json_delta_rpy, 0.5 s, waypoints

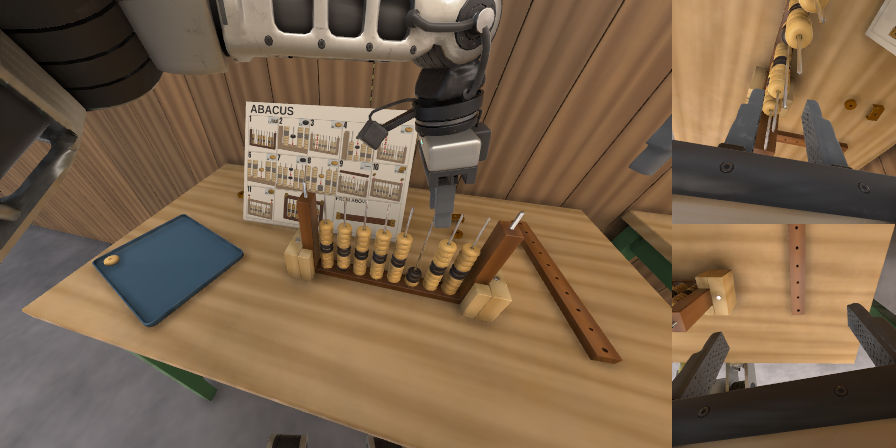R 370 -410 287, 0 0 -100, 0 -100 0, 110. L 392 -147 200, -4 -24 -97, 99 -15 0, 36. Base. Head 1 41. Camera 125 2 401, 76 2 -66, 2 -100 0

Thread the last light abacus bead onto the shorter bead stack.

{"right": {"position": {"x": -0.5, "y": -0.2, "z": 0.2}}, "left": {"position": {"x": 7.0, "y": 94.0, "z": 38.5}, "rotation": {"roll": -0.1, "pitch": -0.2, "yaw": 3.6}, "grip": 0.27}, "base": {"forward": -0.1, "left": 0.0, "turn_left": 0.0}}
